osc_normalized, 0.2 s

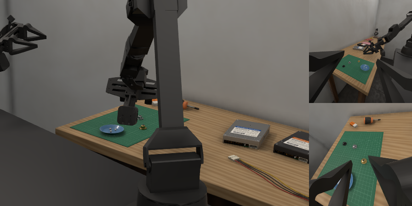R 405 -45 98, 64 42 -64, 54 -84 -1, 34. L 266 237 237, 55 -83 -10, -82 -53 -20, 66. Camera -571 -1003 534, 70 65 -31, 69 -72 4

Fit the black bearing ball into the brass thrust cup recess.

[-0.018, -0.023, 0.007, -0.007, 0.001, -0.002, -0.03, 0.000, 0.000, 0.000, 0.000, 0.000, 0.000, -1.00]
